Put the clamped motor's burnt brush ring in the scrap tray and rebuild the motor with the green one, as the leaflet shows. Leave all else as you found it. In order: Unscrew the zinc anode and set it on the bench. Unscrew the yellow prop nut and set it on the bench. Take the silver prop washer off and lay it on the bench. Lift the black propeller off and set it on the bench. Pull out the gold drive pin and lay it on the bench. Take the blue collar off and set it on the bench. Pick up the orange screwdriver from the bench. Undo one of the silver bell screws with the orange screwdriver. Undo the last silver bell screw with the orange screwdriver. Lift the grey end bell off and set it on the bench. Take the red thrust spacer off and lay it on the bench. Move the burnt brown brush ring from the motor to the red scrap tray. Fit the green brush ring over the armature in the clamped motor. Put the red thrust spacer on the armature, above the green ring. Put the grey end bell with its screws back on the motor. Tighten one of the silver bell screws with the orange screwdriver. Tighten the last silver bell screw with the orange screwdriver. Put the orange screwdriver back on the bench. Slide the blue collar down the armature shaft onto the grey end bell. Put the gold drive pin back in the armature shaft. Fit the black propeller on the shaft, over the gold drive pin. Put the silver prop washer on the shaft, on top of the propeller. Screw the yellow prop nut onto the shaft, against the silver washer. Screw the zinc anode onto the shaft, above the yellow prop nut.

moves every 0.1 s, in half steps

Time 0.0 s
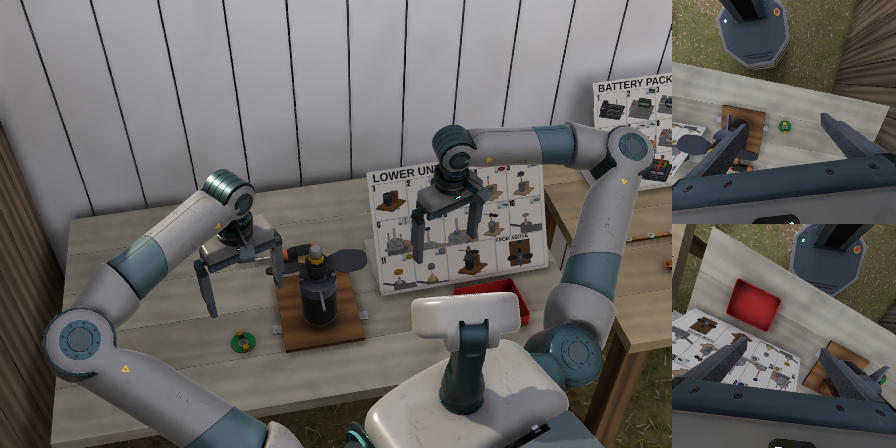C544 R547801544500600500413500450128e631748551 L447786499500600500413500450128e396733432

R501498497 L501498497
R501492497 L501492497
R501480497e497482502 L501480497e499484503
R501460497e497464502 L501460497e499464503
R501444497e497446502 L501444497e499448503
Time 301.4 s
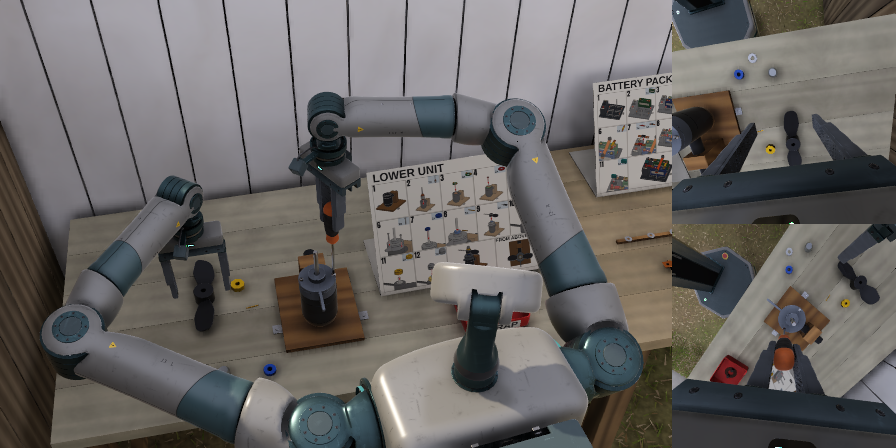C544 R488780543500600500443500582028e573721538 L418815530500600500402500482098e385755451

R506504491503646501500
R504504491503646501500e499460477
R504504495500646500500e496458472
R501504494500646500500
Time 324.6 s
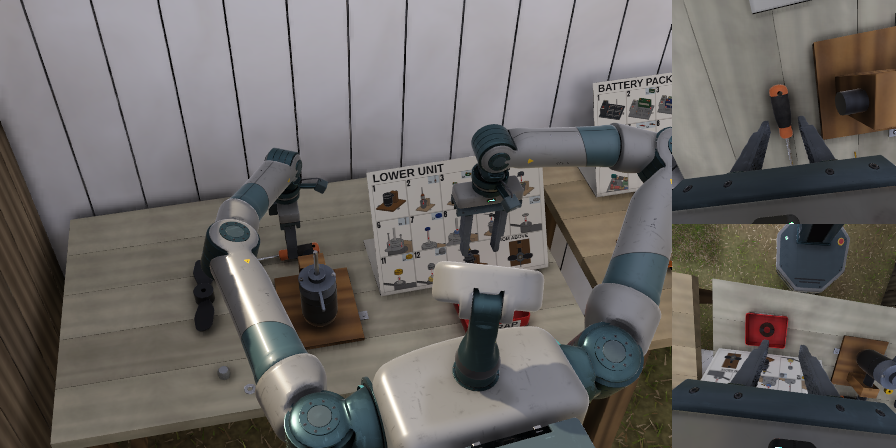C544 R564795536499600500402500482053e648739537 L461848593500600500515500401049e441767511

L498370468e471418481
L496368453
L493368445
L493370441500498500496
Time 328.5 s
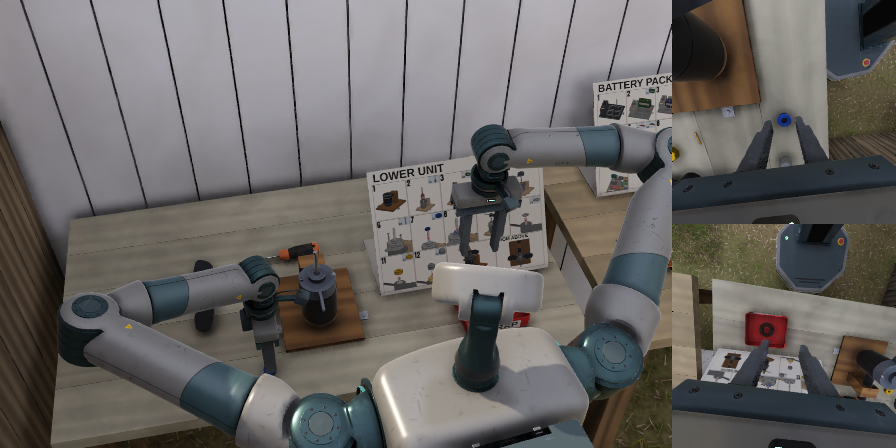C544 R564795536500600500402500482053e648739537 L452850508500600500520500402040e388757458

L501512497
L498524497
L496536498
L496536498
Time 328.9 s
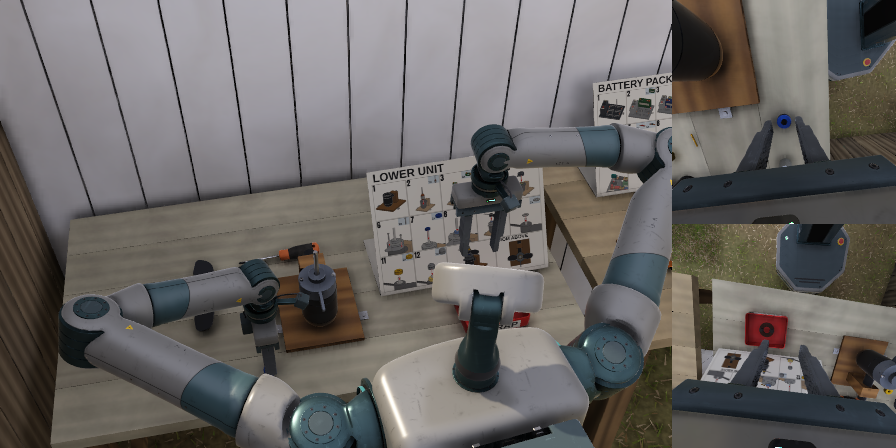C544 R564795536500600500402500482053e648739537 L452853508500600500520500402040e388758459

L499534498e500514507
L501530497e505514511
Le503504508
L502510499
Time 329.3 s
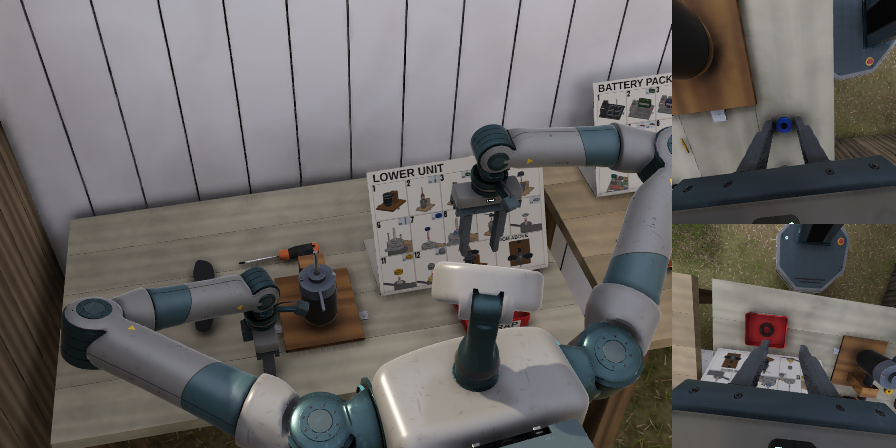C544 R564795536500600500402500482053e648739537 L451858508500600500520500402040e388761460

hold
L499500498500500500460
L501498497
hold
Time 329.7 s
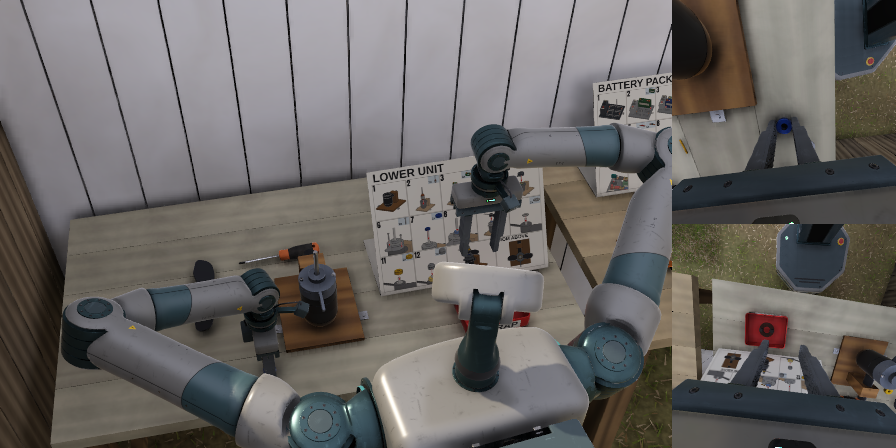C544 R564795536500600500402500482053e648739537 L451859508500600500520500402026e388761460

hold
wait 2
L502478499
L502456499
L506424506
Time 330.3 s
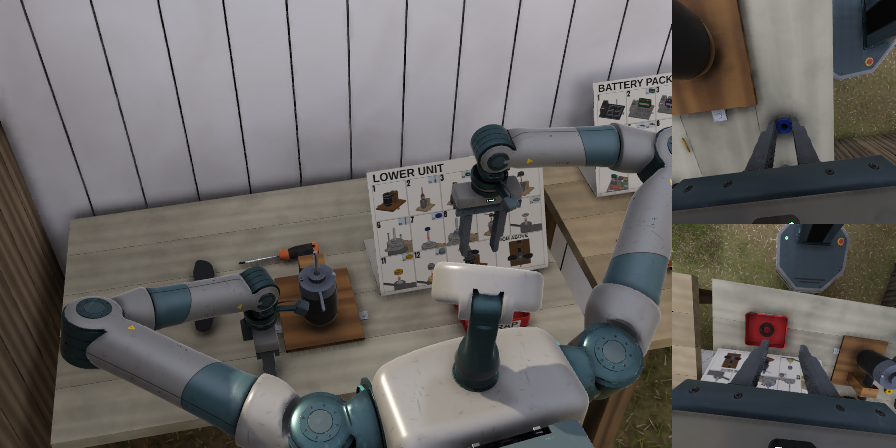C544 R564795536500600500402500482053e648739537 L451856508500600500520500402026e388760459

L511400514
L520386523e514438510
L527378530500498500500e522432519
L529376534e527430523
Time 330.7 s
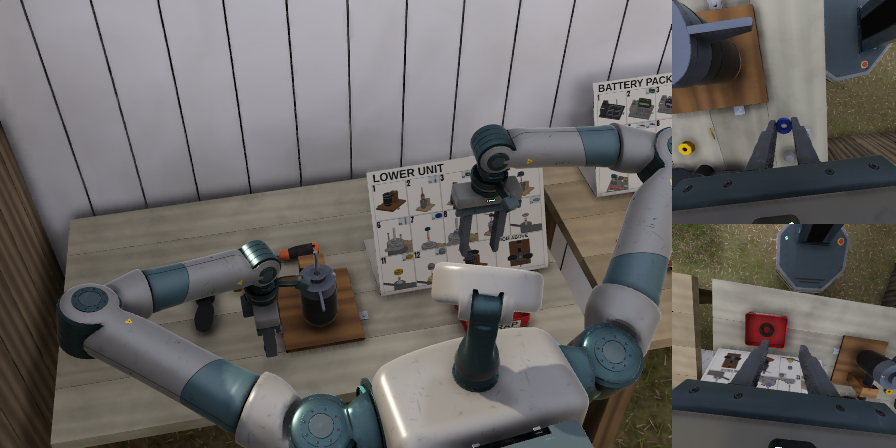C544 R564795536500600500402500482053e648739537 L453842510500600500520500402026e390750460

L530376536e530432524
L530376536500498500500e532434524
L530376536e535434525
L530376536500496500500e537434524
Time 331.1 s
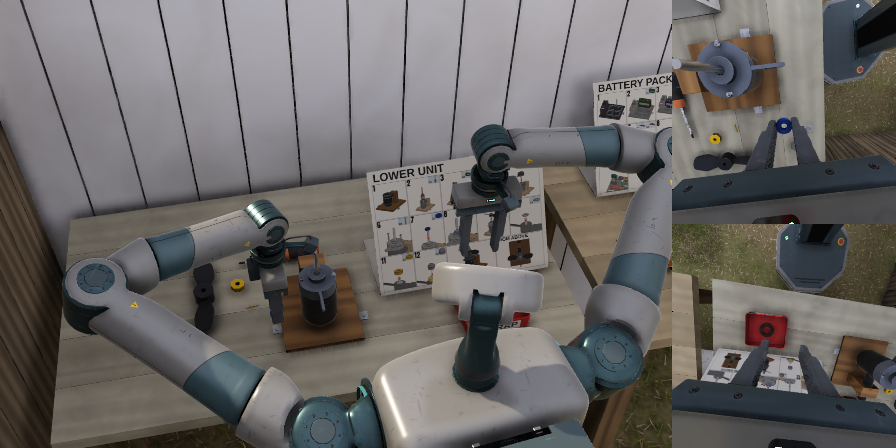C544 R564795536500600500402500482053e648739537 L458821517500600500521500402026e394739463

L531378537
L535384544
L542394551500498500500
L554426565
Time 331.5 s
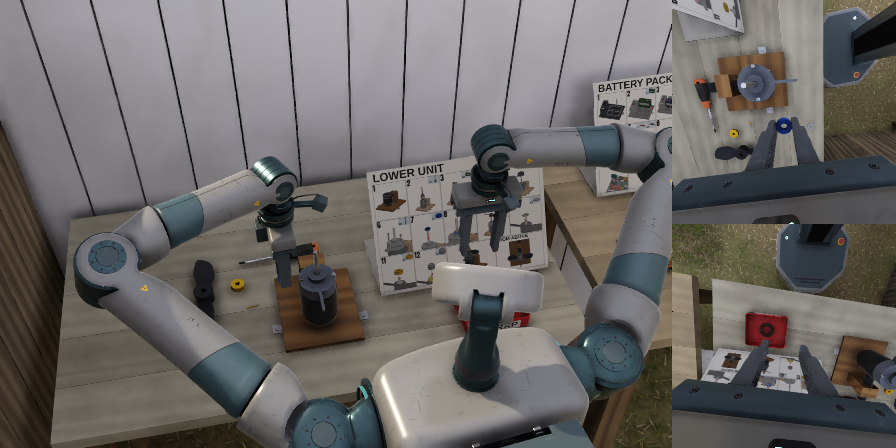C544 R564795536500600500402500482053e648739537 L464799525500600500523500403026e401729468

L561460577500498500500
L559490574500498500500e566486574
L549502561
L530504536
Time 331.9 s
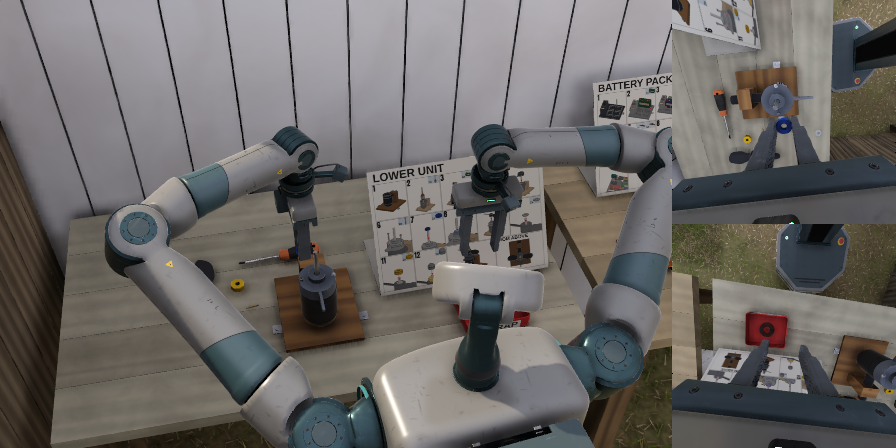C544 R564795536500600500402500482053e648739537 L474794537500600499524499403026e412725479

hold
hold
L499498498
hold
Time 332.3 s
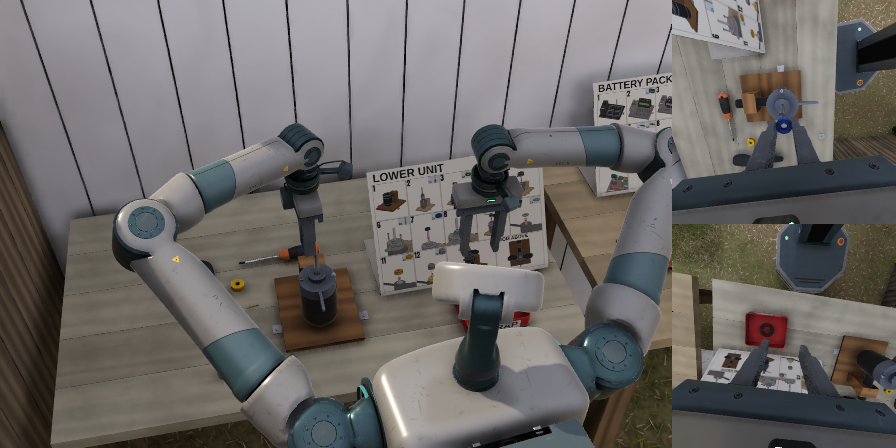C544 R564795536500600500402500482053e648739537 L475795539500600500524500403026e414725481

hold
L510504501
L519510504
L522516505
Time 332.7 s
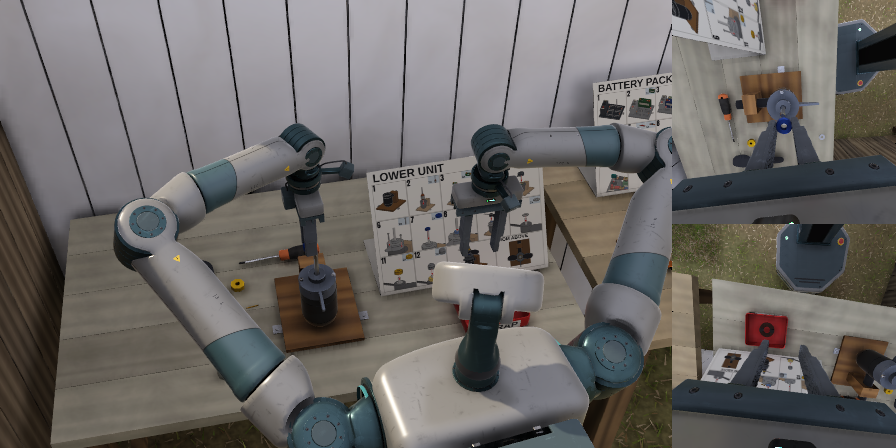C544 R564795536500600500402500482053e648739537 L477795540500600500524500403026e415725482

L518518503
L510520501
L503520498
L501514497
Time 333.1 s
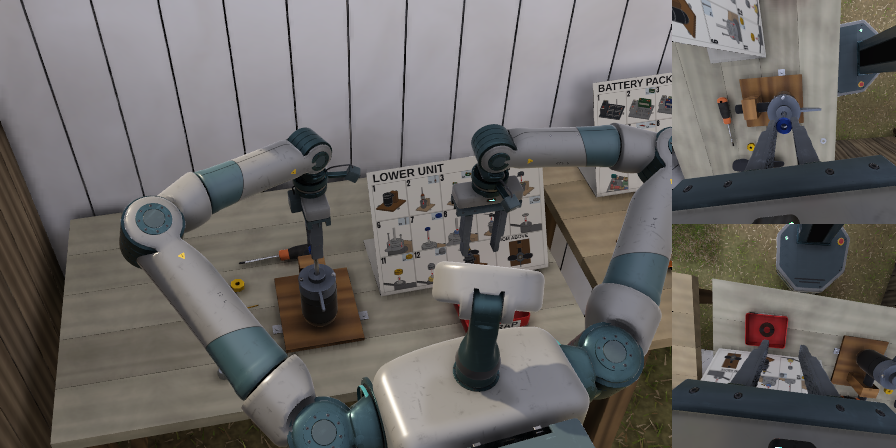C544 R564795536500600500402500482053e648739537 L479799541500600500524500403026e416727484

hold
hold
hold
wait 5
L500520496
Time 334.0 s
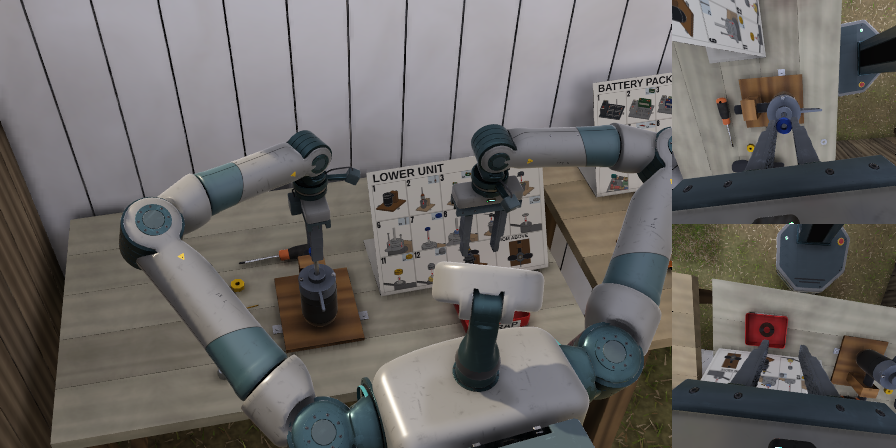C544 R564795536500600500402500482053e648739537 L479800541500600500524500403026e415727484

L500542496
L498568497
L499576498e498534515
L499570498e497532514
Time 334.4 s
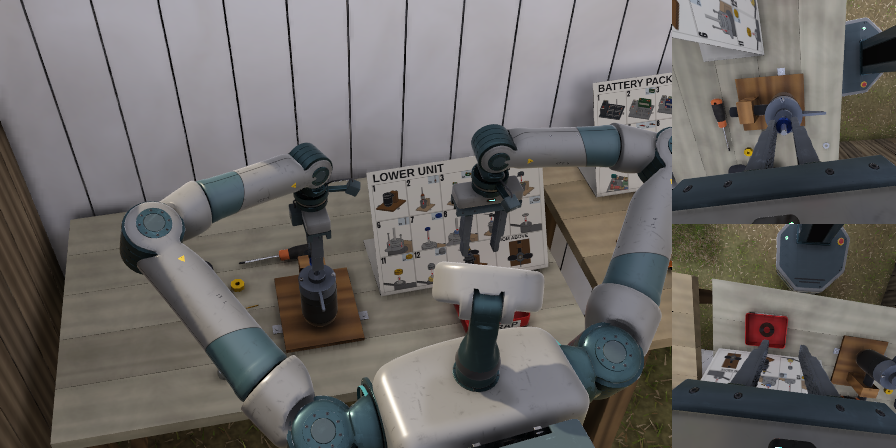C544 R564795536500600500402500482053e648739537 L479809541500600499524499403026e415732486

L501552497
L501530497
hold
hold
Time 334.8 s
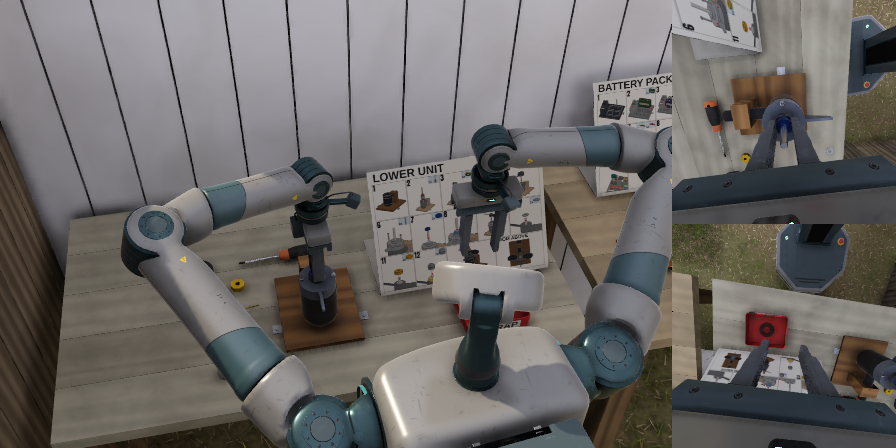C544 R564795536500600500402500482053e648739537 L479816541500600500524500403026e414734487

hold
hold
L501500497500498500514
hold
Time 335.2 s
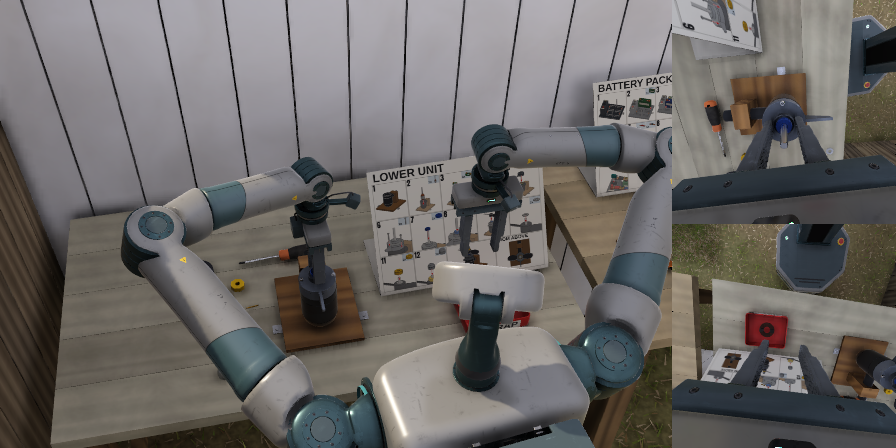C544 R564795536500600500402500482053e648739537 L479816541500600500525500403040e414734487

hold
hold
L499494498
L499476498
L499452498
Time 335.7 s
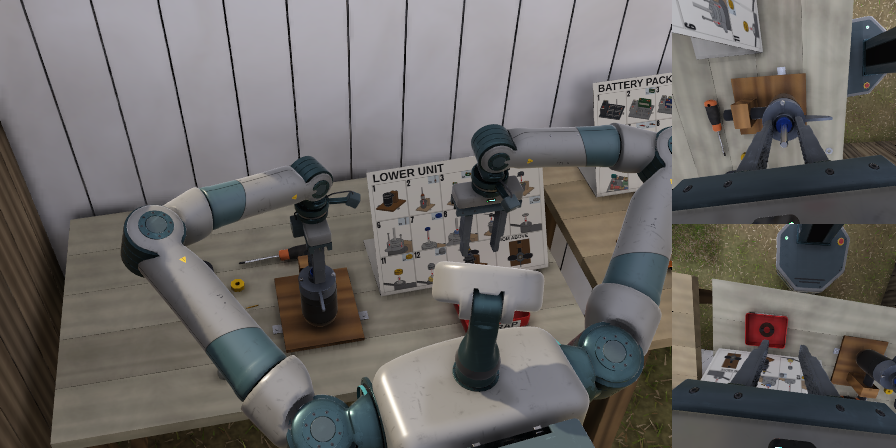C544 R564795536500600500402500482053e648739537 L479815541500600500525500403040e414734487

L501430497
L501416497
L500410496
L494410499500500500491
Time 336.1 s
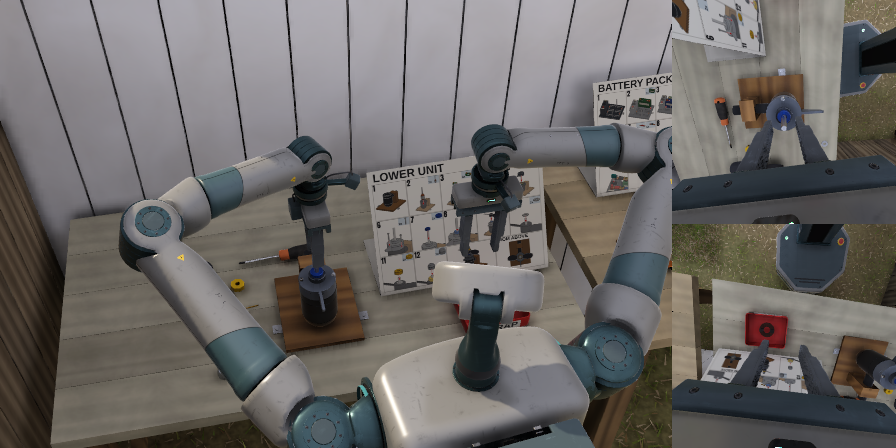C544 R564795536500600500402500482053e648739537 L479803541500600500525500403040e415729484

L472426504e500470481
L444446512500500500486
L409476520
L390506525500498500500
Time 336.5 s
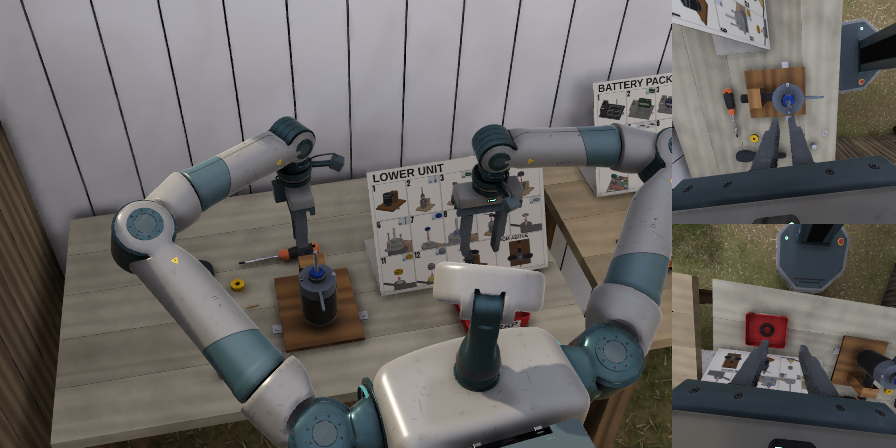C544 R564795536499600500402499482053e648739537 L469793543500600500525500403017e413725480

L390546525
L403578522501496502500
L424604518e468560494
L438616514e474560500
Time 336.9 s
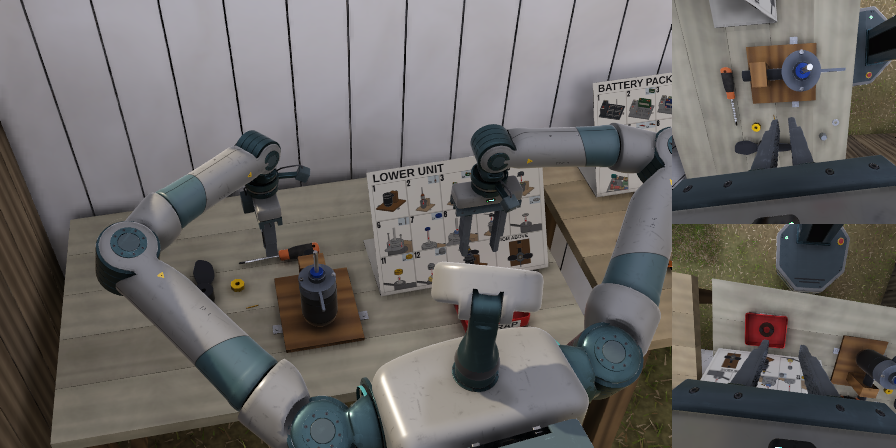C544 R564795536500600500402500482053e648739537 L453806547500600500527500404017e406734477

L446620513501498502500e479562504
L448622512e480568506
L448622512500498500500e483570506
L448622512500498500500e484570505
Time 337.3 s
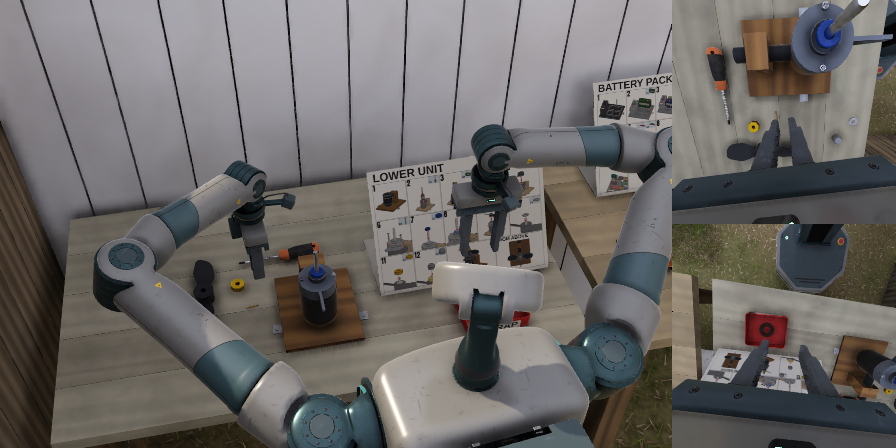C544 R564795536500600500402500482053e648739537 L446824549500600499528500404017e402744477

L448622512e490566506
L450620511503496501500
L456606509
L462586508
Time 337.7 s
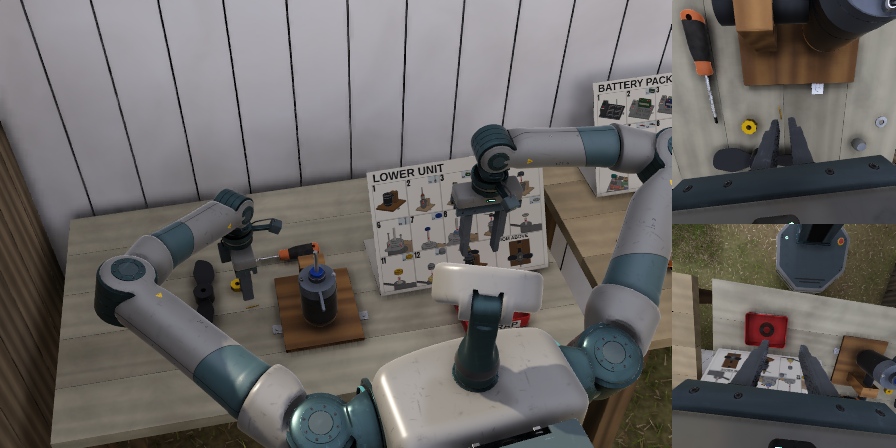C544 R564795536500600500402500482053e648739537 L436846552500600500529500404017e400755478

L476552503
hold
hold
L502500499
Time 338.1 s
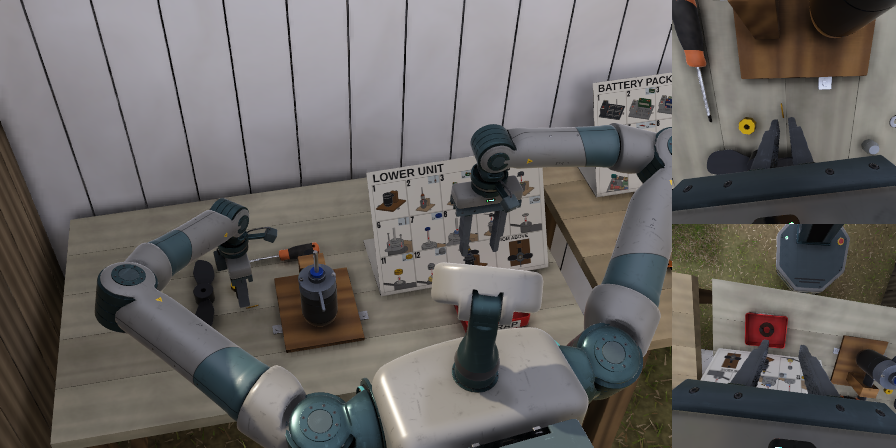C544 R564795536500600500402500482053e648739537 L434851552500600500529500404017e399759478

hold
hold
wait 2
L502496499
hold
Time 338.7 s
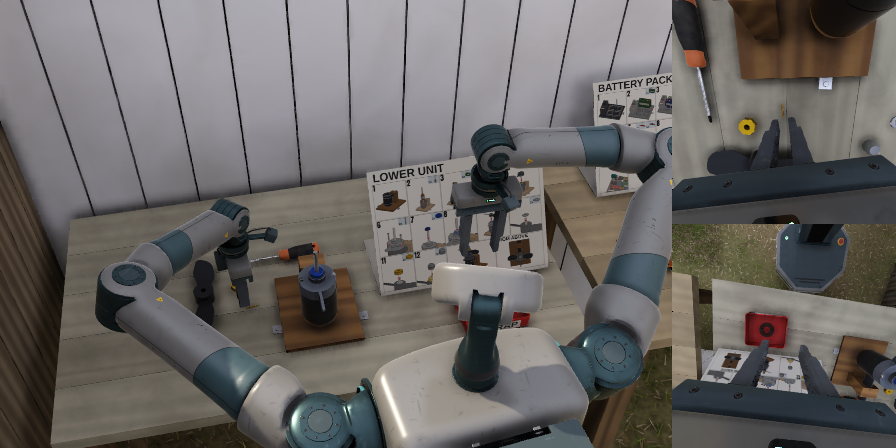C544 R564795536500600500402500482053e648739537 L434851552500600500529500404017e399759478

hold
L500516500
L499532498
L499544498
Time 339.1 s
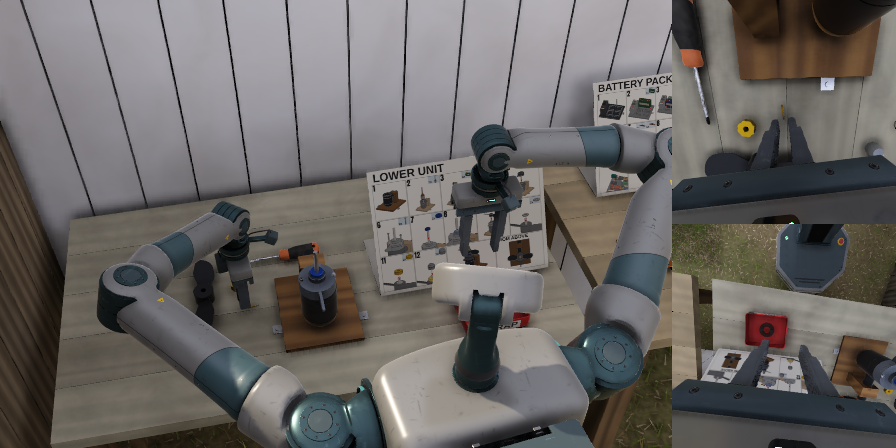C544 R564795536500600500402500482053e648739537 L434854552500600500529500404017e400760478

L499540498
L499526498
L499512498
hold
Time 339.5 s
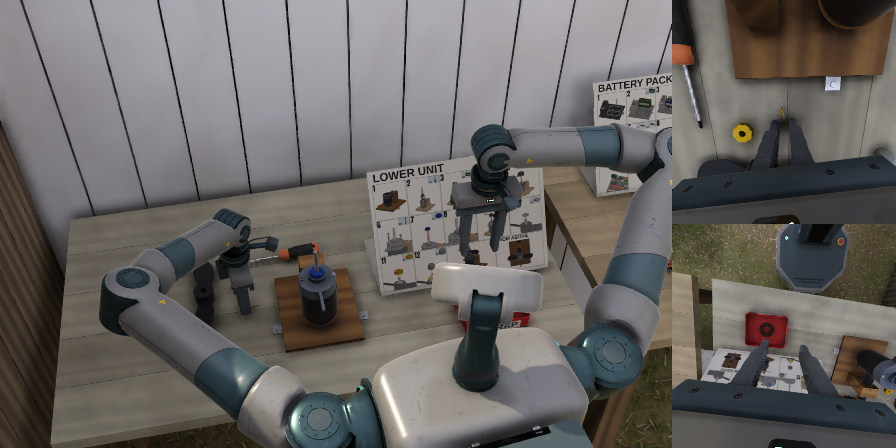C544 R564795536500600500402500482053e648739537 L434859553500600500529500404017e400763479

L501500497500502500483
hold
hold
hold
hold
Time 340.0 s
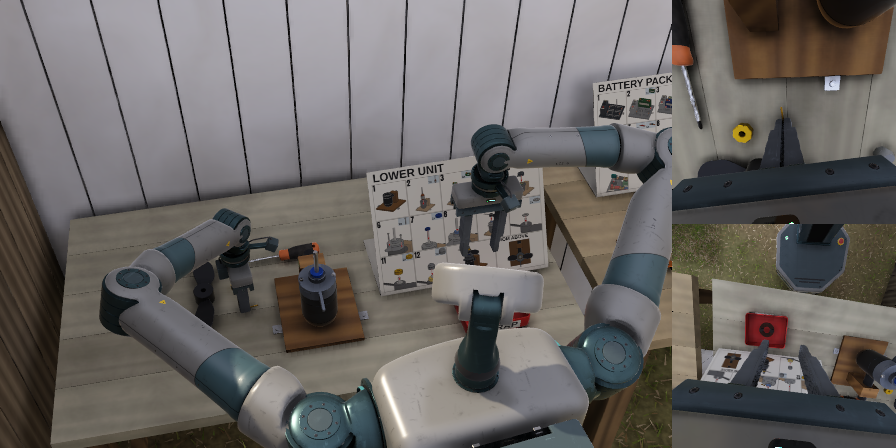C544 R564795536500600500402500482053e648739537 L434859552500600500529500404002e400763479

hold
L501478497
L501454497
L506416494500498500500e499452491
L513392487500496500500
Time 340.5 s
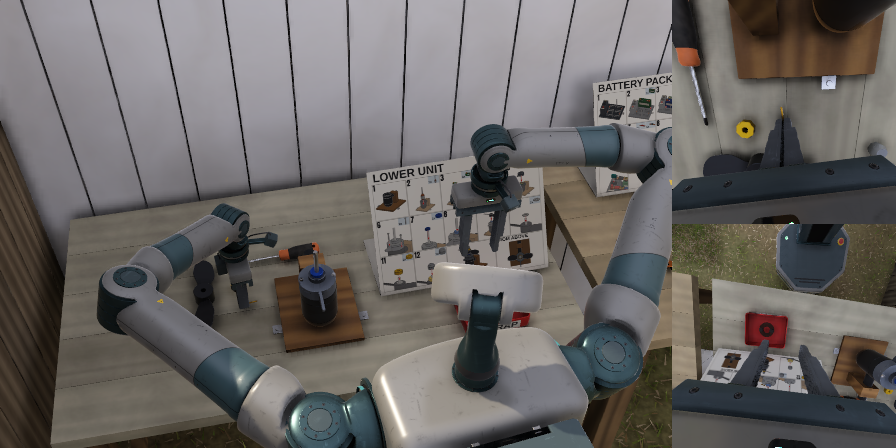C544 R563795536500600500402500482053e648739537 L434853552500600500529500404002e399760478

L522374479500494500500
L527368476498494501500
L529366474498494501500
L530366473497494499500
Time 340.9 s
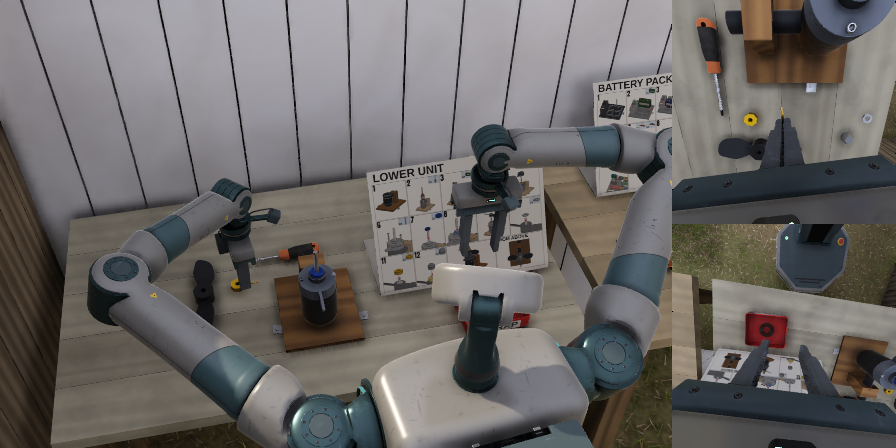C544 R564795536500600500402500482053e648739537 L438832549500600501532501405002e399749474

L529366472499492498500e506434484
L529366472499492498500e509432485
L533368470500492500500e513432487
L538378466498494501500e516436488
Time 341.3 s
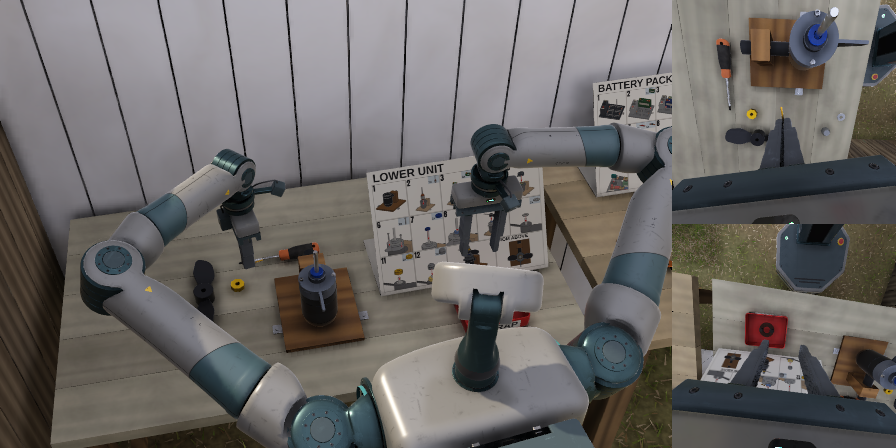C544 R564795536500600500402500482053e648739537 L442810545500600500536500407002e399738471

L554422451498492501500
L570474439498492501500
L583528437499492498500
L588556448499494498500
